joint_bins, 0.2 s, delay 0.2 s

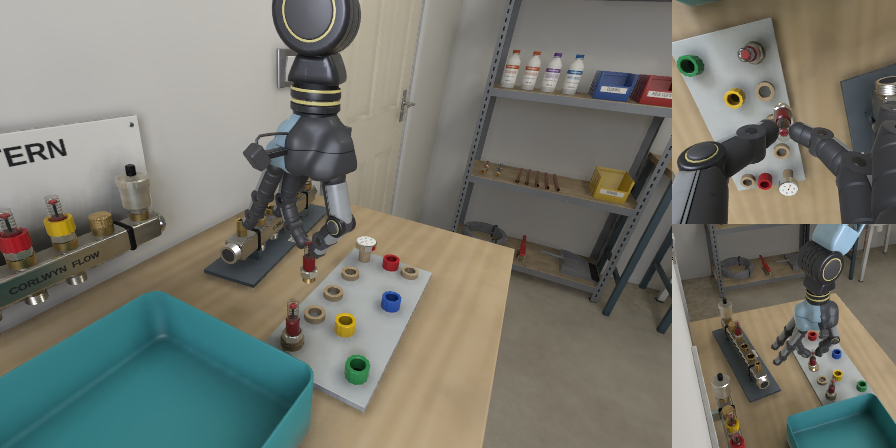R joints 14 37 22 113 -24 35 30, 663 38 126, 1 -1 -100, 99 -11 1, 9, tips 0 -17 175, 30 103 174, 0 15 178, -30 104 173. Torso joints 623. Camera 383 385 378, 50 -74 -45, -80 -59 7

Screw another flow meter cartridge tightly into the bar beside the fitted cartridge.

142 134 144 119 115 139 66 0 128 128 128 128 128 128 128 128 128 128 128 128 128
